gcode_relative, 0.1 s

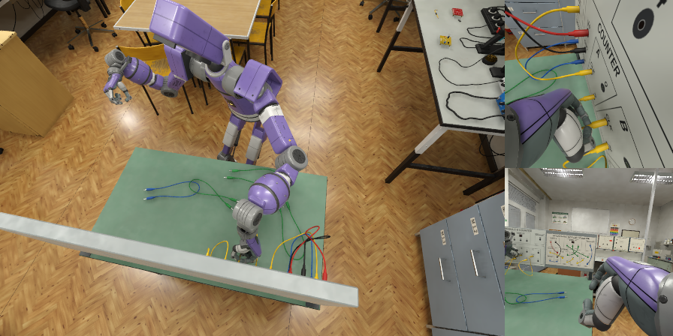R 376 -343 233, 21 63 -75, 88 21 42, 10, tips 18 29 107, 17 65 108, 6 44 74, -10 40 66. L 603 486 160, 68 -30 -67, 32 -70 64, 0, tips 16 -38 105, 19 -53 108, 7 -43 69, -10 -40 61. Base. Camera 650 629 1018, -37 -32 -87, -59 81 -4

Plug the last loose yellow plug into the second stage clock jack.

T1 G91 G1 X0.0 Y0.0 Z0.0 A0.0 B0.0 C0.0 S10.0
T2 G91 G1 X2.7 Y1.4 Z-0.1 A0.0 B0.0 C0.0 S0.1
